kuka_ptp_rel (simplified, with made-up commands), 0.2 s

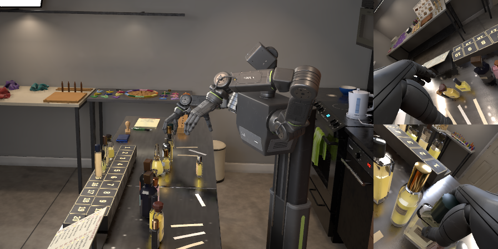R joints 115 124 -112 84 108 -62 -36, 259 -641 1036, 4 21 -98, 99 -11 2, 26, tips 15 22 104, 17 60 105, 3 59 105, -11 57 102, -23 56 92. L joints -18 136 44 123 102 -61 66, 447 169 1308, 0 0 -100, -100 0 0, 81, tips 13 10 103, 18 -89 104, 3 -89 105, -11 -90 102, -24 -88 86. Torso joints 838. Base. Camera 1114 1686 1810, -36 -89 -28, -93 37 2

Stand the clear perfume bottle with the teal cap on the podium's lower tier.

R: PTP_REL {A1 -1.49, A2 -1.80, A3 7.27, A4 0.33, A5 -0.87, A6 -5.29, A7 3.94}
R: GRIP(11.8)
R: SET_thumb({thumb_x -3.8, thumb_y -15.3, thumb_z 9.0})
R: SET_index({index_x 1.0, index_y 8.7, index_z 3.6})
R: SET_middle({middle_x -0.5, middle_y 4.7, middle_z 1.8})
R: SET_ring({ring_x -0.3, ring_y 1.4, ring_z 0.5})
L: PTP_REL {A1 0.00, A2 0.04, A3 0.05, A4 -0.07, A5 0.08, A6 -0.04, A7 -0.05}
